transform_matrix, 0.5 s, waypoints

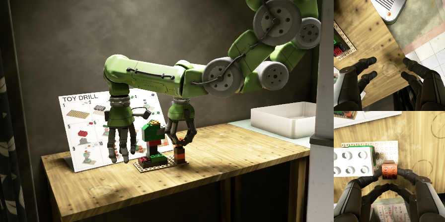R 395 37 92, 7 -3 -100, -50 -87 -1, 25, tips 19 -19 147, 18 21 147, -18 5 141, -18 -5 141. L 421 299 120, 0 0 -100, -50 87 0, 57, tips 18 37 147, 18 -37 147, -18 -37 146, -18 36 146. Base. Camera -233 901 427, 61 -77 -20, -79 -62 -4
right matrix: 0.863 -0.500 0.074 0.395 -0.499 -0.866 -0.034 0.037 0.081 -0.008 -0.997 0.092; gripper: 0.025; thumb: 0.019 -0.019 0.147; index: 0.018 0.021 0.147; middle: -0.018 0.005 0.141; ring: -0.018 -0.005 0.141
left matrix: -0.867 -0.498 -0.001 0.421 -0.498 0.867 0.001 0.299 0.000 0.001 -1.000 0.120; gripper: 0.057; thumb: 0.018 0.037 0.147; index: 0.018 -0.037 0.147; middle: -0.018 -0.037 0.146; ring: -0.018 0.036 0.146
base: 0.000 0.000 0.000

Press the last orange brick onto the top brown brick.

right matrix: 0.868 -0.492 0.064 0.397 -0.491 -0.871 -0.030 0.039 0.071 -0.005 -0.997 0.088; gripper: 0.010; thumb: 0.018 0.006 0.135; index: 0.018 -0.016 0.128; middle: -0.018 -0.012 0.131; ring: -0.018 0.012 0.131
left gripper: 0.058
